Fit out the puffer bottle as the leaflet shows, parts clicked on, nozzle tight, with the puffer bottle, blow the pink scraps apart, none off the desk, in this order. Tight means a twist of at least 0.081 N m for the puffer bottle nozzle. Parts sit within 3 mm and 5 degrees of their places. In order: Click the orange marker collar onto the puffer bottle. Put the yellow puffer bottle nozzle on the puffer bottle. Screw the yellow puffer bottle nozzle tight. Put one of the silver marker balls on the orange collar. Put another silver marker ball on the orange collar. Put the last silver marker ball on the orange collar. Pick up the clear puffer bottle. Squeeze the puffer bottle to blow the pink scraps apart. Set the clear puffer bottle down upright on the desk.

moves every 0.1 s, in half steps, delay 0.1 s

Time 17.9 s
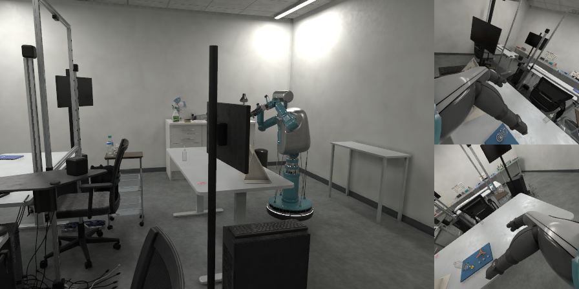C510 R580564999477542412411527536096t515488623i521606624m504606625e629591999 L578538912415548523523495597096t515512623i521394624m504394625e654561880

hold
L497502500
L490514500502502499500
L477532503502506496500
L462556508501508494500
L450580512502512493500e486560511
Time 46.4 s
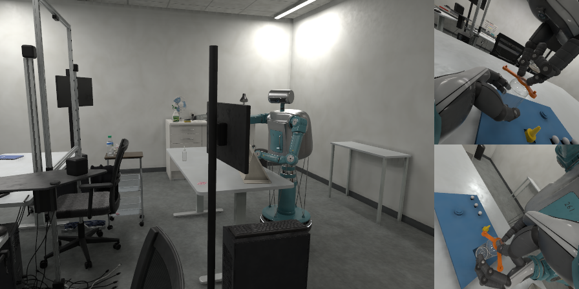C510 R543622913500600500571500571003t516533624i516559625m506544567e551561957 L543639912452534581586500551048t515484624i524422625m506422625e651628852

Rt500507498i501494498m500500499
Rt500508498i501493498m500501498
Rt500504499i501496499
Rt500501500i500498500m500500501
Rt500499500i500501500
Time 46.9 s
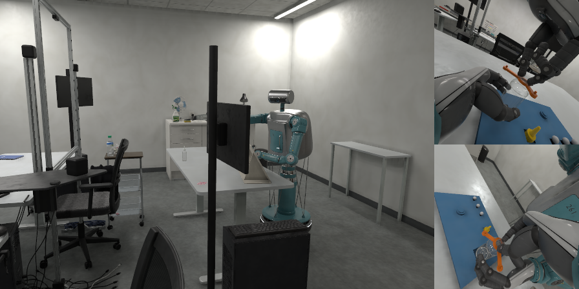C510 R543622913500600500570500571004t515533624i516560625m506544567e551561957 L543639912452534581586500551048t515484624i524422625m506422625e651628852

Rt500498500
Rt500498500i500502500
Rt500497500i500503500
Rt500497500i499504500
Rt500497500i499504500
R500500500t500497500
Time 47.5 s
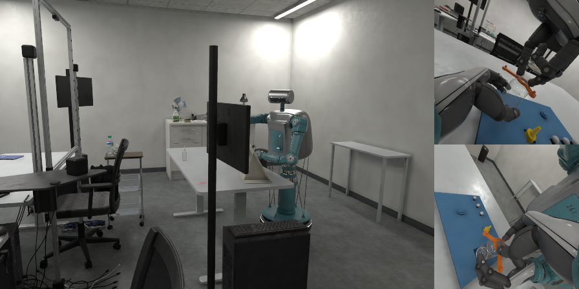C510 R543622913500600499570501571010t515530624i515563625m506544567e551561957 L543639912452534581586500551048t515484624i524422625m506422625e651628852

Rt500499500i500501500m500500502
hold
Rm500501503
R500498500m500500502
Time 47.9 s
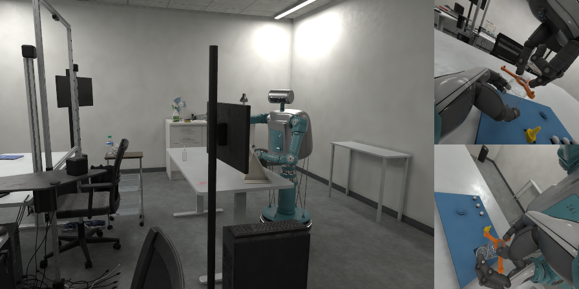C510 R543622913500600499570501571011t515528624i515564625m506544569e551561957 L543639912452534581586500551048t515484624i524422625m506422625e651628852

R500484500m500500502
R501472502500504500500m500500502
R505470512500518500500m500500502 L500500500500502500500
R506478523500536500500m500500502e486486543 L500500500500504500500
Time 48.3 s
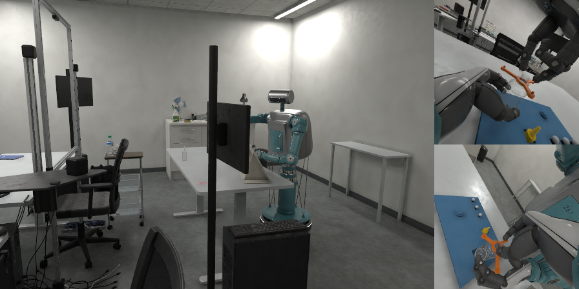C510 R543617914500600500574501567011t515528624i515564625m507544572e550559959 L543639912453534581587500550048t515484624i524422625m506422625e651628852

R507488531500546500500m500500502e483480552 L499498498500506500500
R508496532502550499500e487482563 L499498498500508500500
R511502532500552497500e486492565 L499498498500508500500
R509502534499550498500m500499501 L499498498500508500500
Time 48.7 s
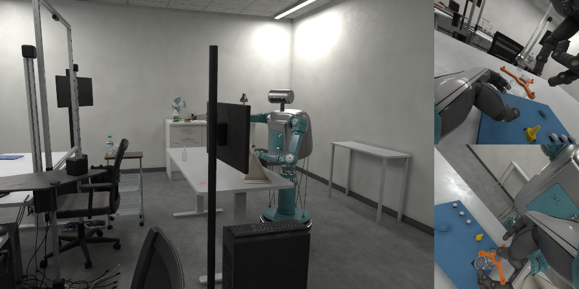C510 R545616920499600500593500537011t515528624i515564625m507544573e547556971 L543639912457534584589500546048t515484624i524422625m506422625e648626848

R509504534499550498500 L499498498500506500500
R510504531500550497500 L500500500500506500500
R508508529502552499500
R508510529500552500500
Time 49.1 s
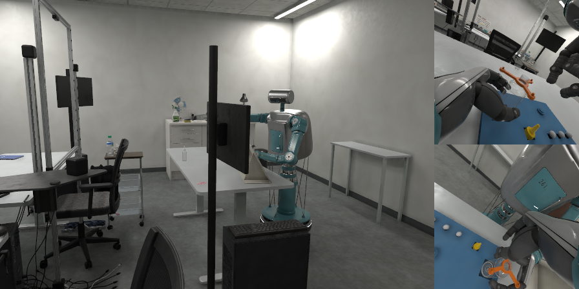C510 R547617927500600500600500501011t515528624i515564625m507543574e546557987 L543639912460534585591500542048t515484624i524422625m506422625e646624844

R509516526500550500500
R506524523499550498500
R504538517499550498500
R502550512500550500500
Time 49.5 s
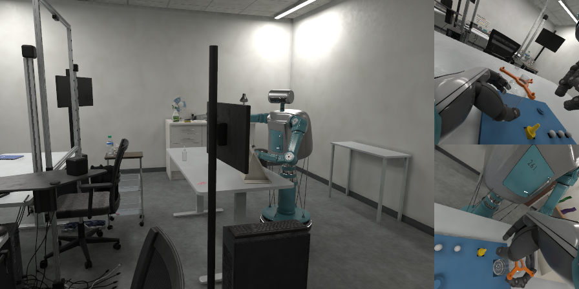C510 R548622932500600500594500465011t515528624i515564625m507543574e548560999 L543639912460534585591500542048t515484624i524422625m506422625e646624844

R502560506502548499500e512520537
R501564502500544500500e510520528
R500554500500534500500
R500536500500524500500 L500500500
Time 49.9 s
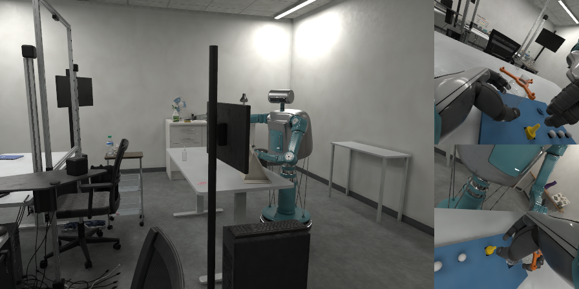C510 R549634932500600501578500438011t515528624i515564625m507543574e551564999 L543639912460534585591500542048t515484624i524422625m506422625e646624844

R500518500
hold
hold
hold
R500504500498500501500 Lt500495500i500505500m500505500
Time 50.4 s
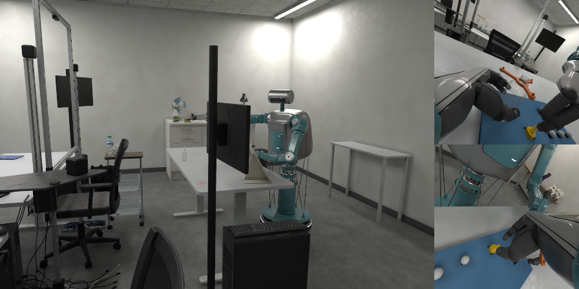C510 R549637932501600501575500434011t515528624i515564625m507543574e551565999 L543639912460534585591500542048t515484624i524422625m506422625e646624844

R500510500
R500514500 Lt500495500i500505500m500505500
R500516497 Lt500501500i500505500m500502500
R500518497 Lt500496500i500502500
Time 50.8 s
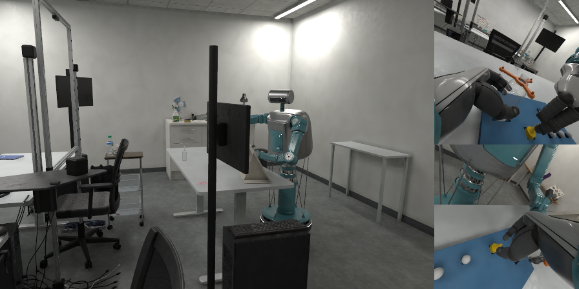C510 R549639932500600500575500434011t515528624i515564625m507543574e551567999 L543639912460534585591500542040t515482624i524427626m506426625e646624844

R500518500 Lt501490498i499503499m500503499
R501516502 Lt501485497i499504499m500505498
R500516500 L500502500t501488498i499505499
R500514500 L500504500t500490499i500507499m500507499
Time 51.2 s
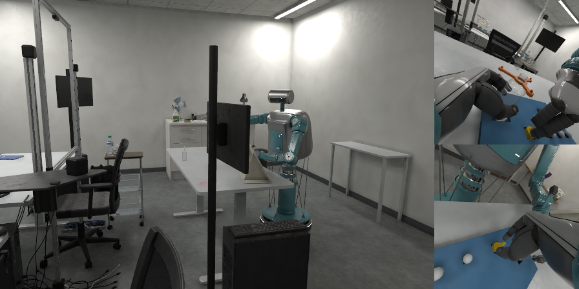C510 R549643932500600500575500434011t515528624i515564625m507543574e551569999 L543639912460534585591500542033t516476623i523428625m506428624e646624844

R500510500 Lt500491499i500507499m500507499
R498506501 Lt500490498i499507499m500507499
Lt500489498i499507499m500506499
Lt500488498m500506499
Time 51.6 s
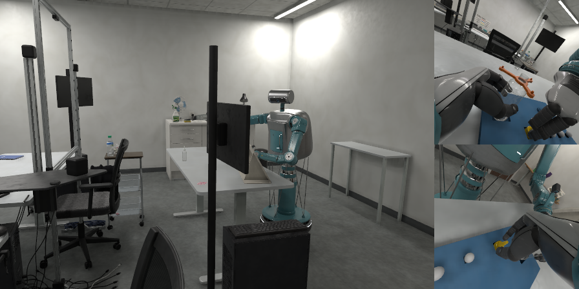C510 R549644932500600500575500434011t515528624i515564625m507543574e551570999 L543639912460534585591500542029t516475624i524432625m507431625e646624844

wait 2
Rt500505500i500496500
hold
Rt500505500i500496500
Rt500505500i501496500
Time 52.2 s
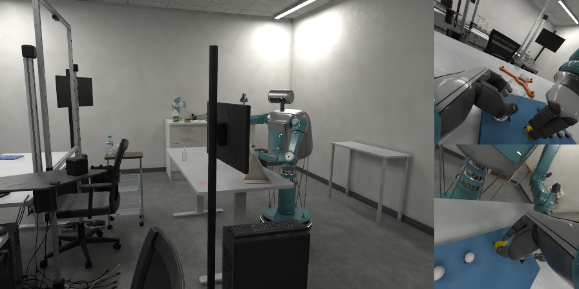C510 R549644932500600500575500434005t515533624i515561625m507543574e551570999 L543639912460534585591500542028t515475624i524432625m507432625e646624844

Rt500504500i501496500
Rt500505500i501495500
Rt500501499i500499499
Rt500505498i500496498m500500499
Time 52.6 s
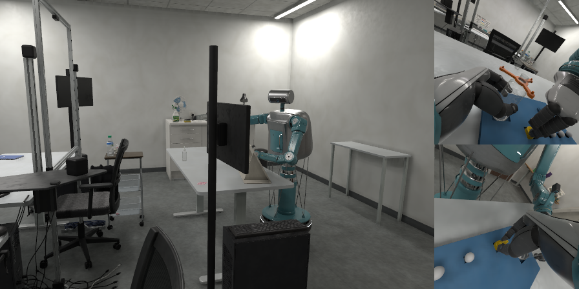C510 R549644932500600500575500434000t515536625i516558626m507543574e551569999 L543639912460534585591500542028t515475624i524432625m507432625e646624844

Rt501508497i501493497m500500497
hold
Rm500500497
Rm500500497
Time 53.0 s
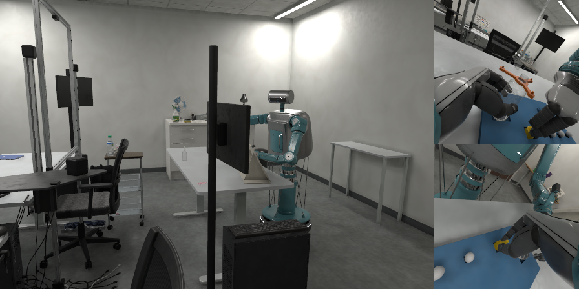C510 R549644932500600500575500434000t515537624i516558625m507543571e551569999 L543639912460534585591500542028t515475624i524432625m507432625e646624844

Rm500500497
Rm500500497
hold
Rm500500497
hold
Rm500500497
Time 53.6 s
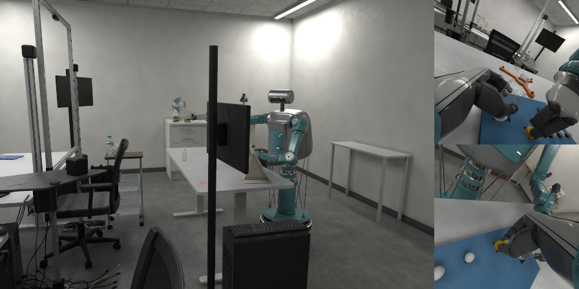C510 R549644932500600500575500434000t515537624i516558625m507544566e551570999 L543639912460534585591500542028t515475624i524432625m507432625e646624844

R500494500
R500482500
R500464500500490500500m500501498
R500446500500472500500e491472486
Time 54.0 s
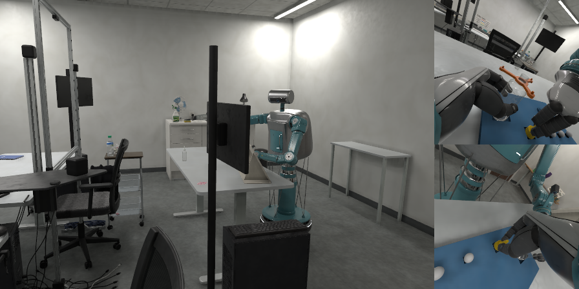C510 R549642932500600500575500434000t515537624i516558625m507544564e551568999 L543639912460534585591500542028t515475624i524433625m507432625e646624844

R500432497500458500500e488466476
R499424498500450500500e487466469
R499422498499446498500e488466463
R499424496502444499500
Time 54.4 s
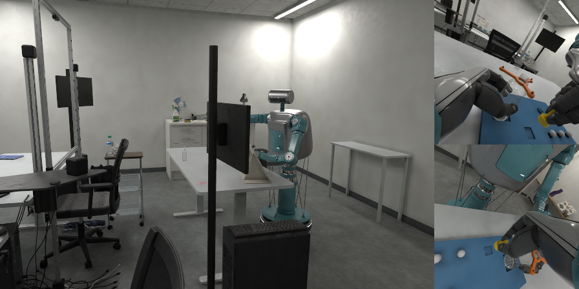C510 R549627932499600499592500460000t515537624i516558625m507545562e549561999 L543639912460534585591500542028t515475624i524433625m507432625e646625844

R497434490502444499500
R494448484502446499500
R492462475500446500500
R491474466500446500500e495484421
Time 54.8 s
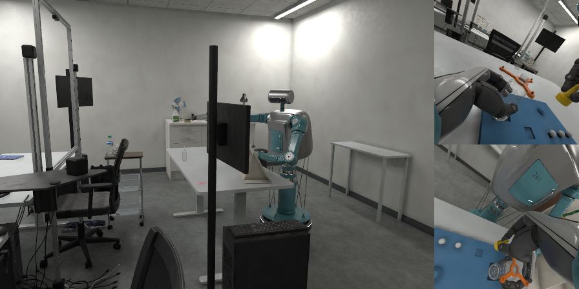C510 R548614930501600499600499499000t515537624i516558625m507545562e547556989 L543639912460534585591500542028t515475624i524433625m507432625e646624844

R487486459501446502500e500488412
R486498455501446502500e505494405
R486506452500446500500
R485508450500448500500e518494408
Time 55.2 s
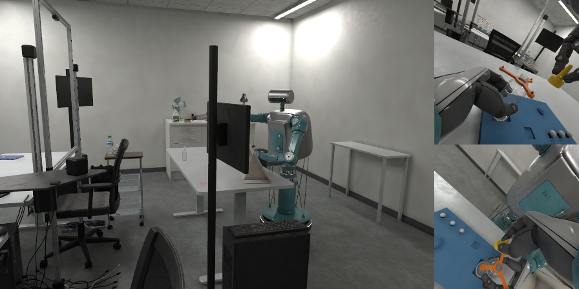C510 R545612921501600500592499538000t515537624i516558625m507545562e547555970 L543639912460534585591500542028t515475624i524433625m507432625e646624845

R487508456500454500500e521486418
R491504466500466503500
R495502481500480503500 L500502500
hold
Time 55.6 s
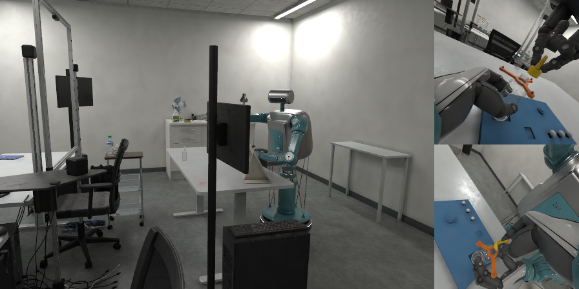C510 R543613913501600500577499563000t515537624i516558625m507545562e551554957 L543639912460534585591500542028t515475624i524433625m507432625e646624845

hold
hold
R497502500
R497506500501500502500
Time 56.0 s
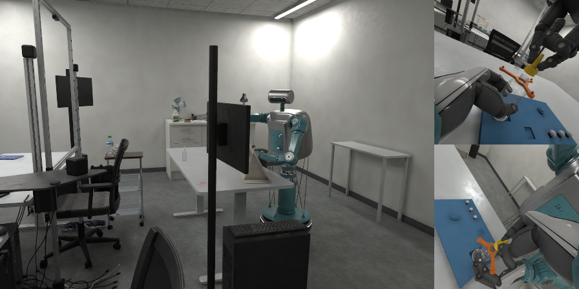C510 R543613913500600500576500565000t515537624i516558625m507545562e551554957 L543639912460534585591500542028t515475624i524433625m507432625e646624844

R499510498504500502500
R499510498
R499508498
R499508498
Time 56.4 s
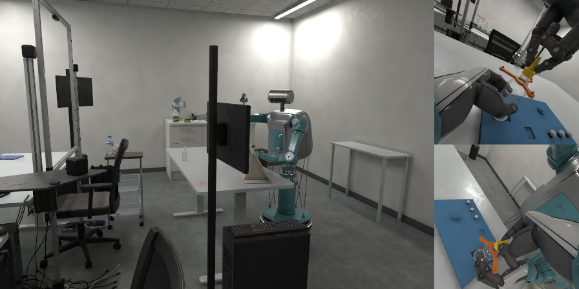C510 R542615912500600502576499565000t515537624i516558625m507545562e551555956 L543639912460534585591500542028t515475624i524433625m507432625e646624844

R499510498
R500510500
R500508500
hold
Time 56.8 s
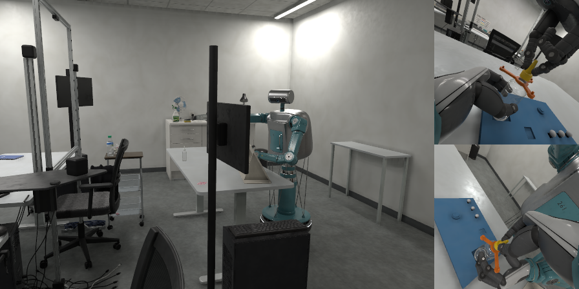C510 R542617912500600502576499565000t515537624i516558625m507545562e551556955 L543639912460534585591500542028t515475624i524433625m507432625e646624844

hold
R500502500500528500500
R500502500500558500500
R498504501502582499500e484506547
R500504500500596500500
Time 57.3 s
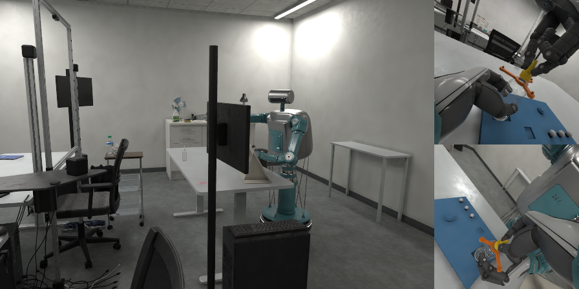C510 R542617912500600502591499542000t515537624i516557625m507545562e550557961 L543639912460534585591500542028t515475624i524433625m507432625e646625844

R500502500500606500500
R498502501499608498500e483498599
R498502501499608498500
R500502500499608498500e498486608
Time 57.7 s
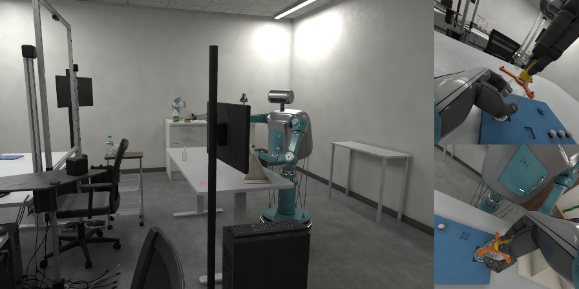C510 R542617912501600502595500469000t514537624i516557625m507545562e546556980 L543639912460534585591500542028t515474624i524433625m507432625e646624844

R500504500499608498500
R500504500499606498500t503506498e510472588
R500502500499600498500
R500502500498592501500
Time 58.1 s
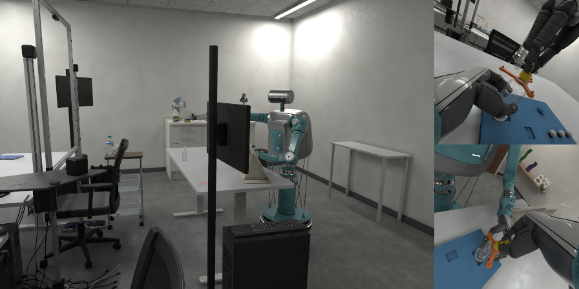C510 R542617912502600501548500412000t514537624i516557625m507545562e548550998 L543639912460534585591500542027t515474624i524432625m507432625e646624844

R500504500498578501500e515434524
R502502499497562500500
R500502500499552498500
R500502500499546498500t504507498e512442480
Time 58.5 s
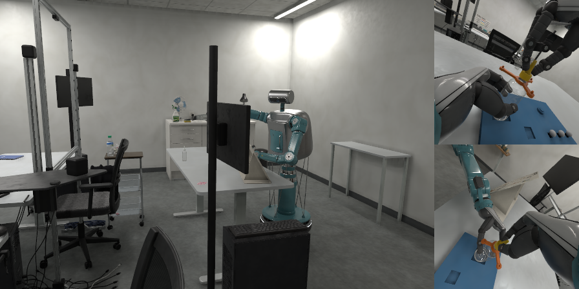C510 R542617912502600500497500400000t514536624i516557625m507545562e551537999 L543639912460534585591500542027t515474624i524432625m507432625e646625844

R503504500500546500500e505476491
R504504502502552499500e495524512
R500504500500562500500e489558522
R497502500500568500500
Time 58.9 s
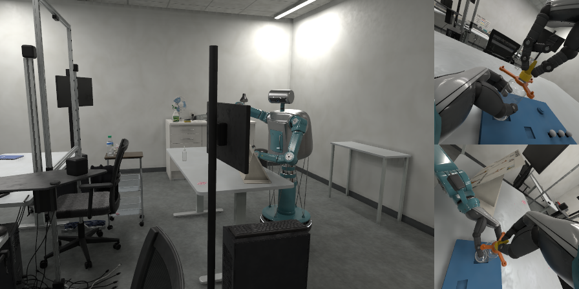C510 R543617912502600499462500407000t515536624i516557625m507545562e551539999 L543639912460534585591500542027t515474624i524433625m507432625e646625844

R497502500500582500500
R499504498501596502500
R499502498501604502500e485516422
R500502500501606502500
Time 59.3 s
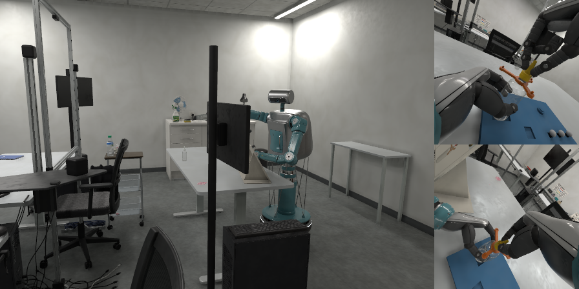C510 R542617912501600498416500446000t515536624i516557625m507545562e548544992 L543639912460534585591500542027t515474624i524433625m507432625e646624844

R500504500501608502500e494510399
R500504500501608502500e503504394
R500502500503608500500e510506399
R501504502502606499500
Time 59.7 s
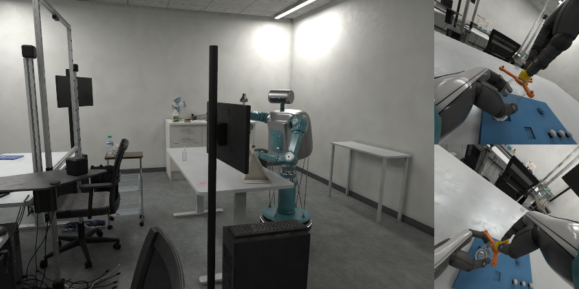C510 R542617912499600497402500520000t515536624i516557625m507545562e548545972 L543639912460534585591500542027t515474624i524432625m507432625e646624844

R501504502502594499500
R501504502503578500500e513514443
R503502500503550500500
R503502500502522499500
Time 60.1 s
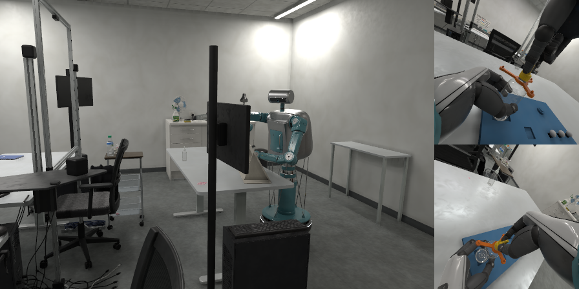C510 R542617912497600499432499573000t515536624i516557625m507545562e550548961 L543639912460534585591500542027t515474624i524432625m507432625e646624844

hold
hold
Rt504507498i500495499
Rt503504499i500497499
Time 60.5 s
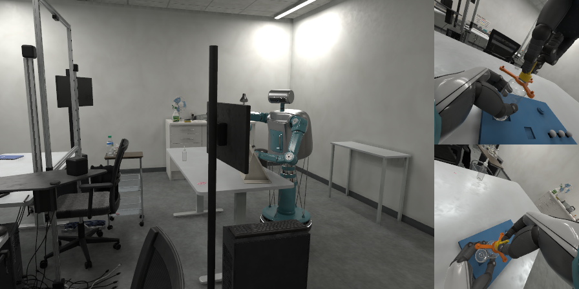C510 R542617912498600499436499576000t515536624i516557625m507545562e550549961 L543639912460534585591500542027t515474624i524432625m507432625e646624844

Rt500501500i500499500 Lt500489497i500504499m499506498
Rt499499500i500501500
Rt500498500i500501500
Rt500498500i500502500
hold
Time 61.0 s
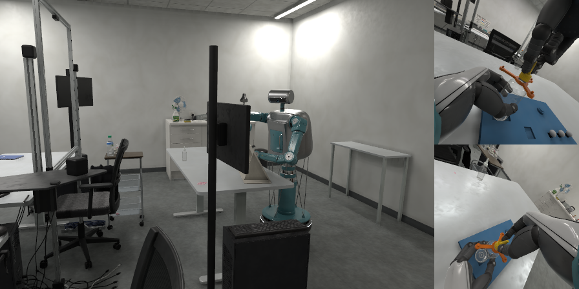C510 R542618912498600499436499576002t515534624i516559625m507545562e550549961 L543639912460534585591500542027t515474624i524433625m506432625e646624844

hold
Rt500499500m500500501
Rt501498500i500502500m500499505
Ri499502500m500497506
R499500498500490500500t500498500i499502500m499499507
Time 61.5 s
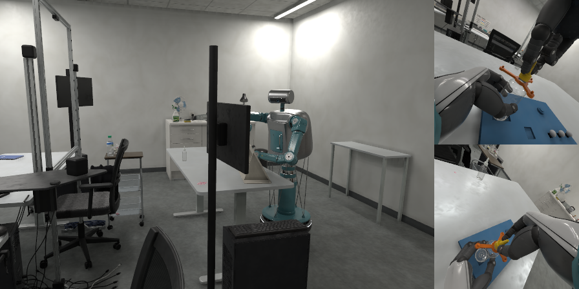C510 R542618912498600499435499576005t515532624i516561625m507544566e550549961 L543639912460534585591500542027t515474624i524433625m506432625e646624844

R499500498500464500500
R498500501500436500500m500500503e494476534
R500500503500414500500m500500502
R500500500502400499500m500500502
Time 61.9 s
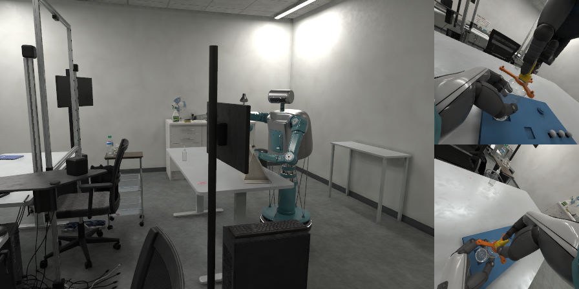C510 R542618912498600499415499552007t515531624i515563625m506542571e549545967 L543639912460534585591500542027t515474624i524433625m506432625e646625844

R500500500502396499500e492478582
R498500501499396498500m500501502
R501500502499394498500e502486597
R501500502500394500500
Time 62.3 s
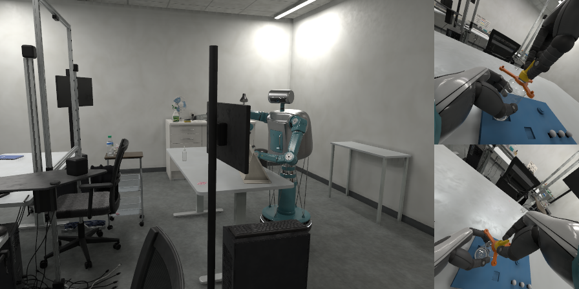C510 R542618912500600499402500479007t515531624i515563625m506543573e548542986 L543639912460534585591500542027t515474624i524433625m506432625e646624844

R500498500500394500500
R498500501499400498500e514486571
R497500500499414498500
R500500500499428498500e512460508 Le501498502
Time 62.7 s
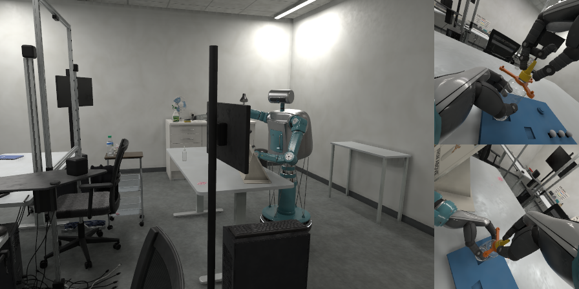C510 R543618912501600500442500419007t515531624i515563625m506543574e550538999 L543639912460534585591500542027t515474624i524433625m506432625e646623845

R498502501499436498500
R494498499499444498500e507470486
R495498497498450501500e498512507
R497500497498454501500e489558525
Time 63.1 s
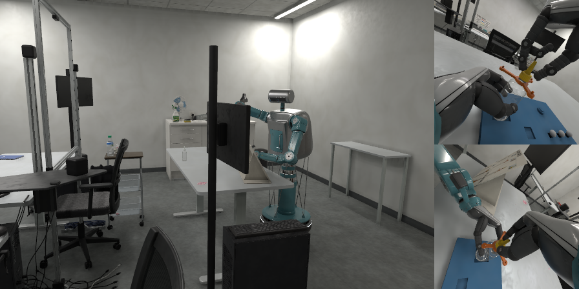C510 R542618912501600500482500402007t515531624i515563625m506543574e551534998 L543639912460534585591500542027t515474624i524433625m506432625e646624845

R500502500500454500500
R500500503502444499500
R501500502500428500500
R500500500500416500500
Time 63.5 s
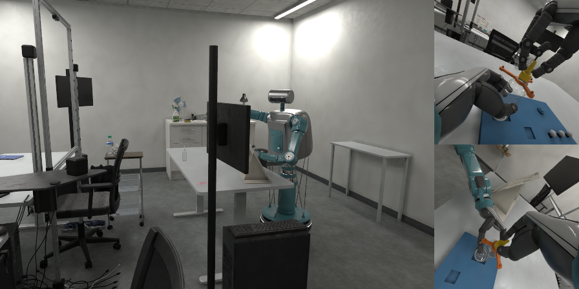C510 R542618912501600501520500402007t515531624i515563625m506543574e549548999 L543639912460534585591500542027t515474624i524433625m506432625e646624845

R500502500500406500500
R502502499500398500500e486532421
R502500499498394501500
R499500498498392501500
